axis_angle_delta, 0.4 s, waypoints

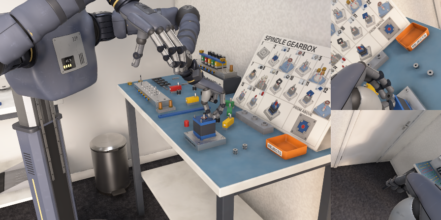R 559 -183 382, 0 0 -100, 100 0 0, 96, tips 15 -12 123, 21 106 124, 4 106 125, -13 107 122, -28 104 102. L 531 199 110, 0 -1 -100, -72 -69 1, 7, tips 16 -36 124, 24 -59 125, 5 -56 123, -10 -42 56, -22 -42 51. Base. Camera 939 -806 575, -47 80 -38, 87 49 -5

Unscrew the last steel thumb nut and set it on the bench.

right position: 0.0 0.0 0.1
left position: 0.1 0.0 0.2; rotation: 0.01 0.01 1.00 49.8; gripper: 0.0; thumb: 0.0 -0.9 -0.3; index: -0.2 0.7 -0.2; middle: 0.1 0.2 0.0; ring: 0.0 0.0 0.0; little: 0.1 0.0 0.0
base: 0.0 0.0 0.0
